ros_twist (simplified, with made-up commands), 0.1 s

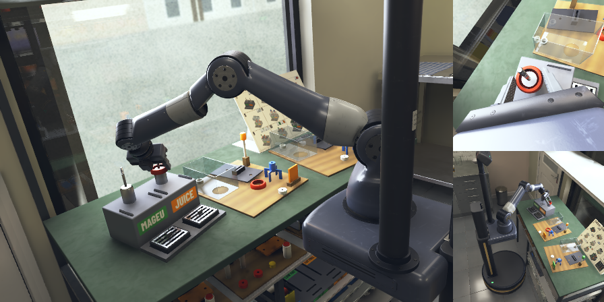R 678 255 165, 46 -49 -74, -73 -69 1, 56. Base. Camera -348 718 620, 75 -55 -37, -62 -77 -13

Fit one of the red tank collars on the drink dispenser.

twist: {linear: {x: 0.000, y: 0.001, z: -0.074}, angular: {x: 0.00, y: 0.00, z: 0.00}}
gripper: {position: 0.046}
cmd_vel: {linear: {x: 0.000, y: 0.000}, angular: {z: 0.00}}
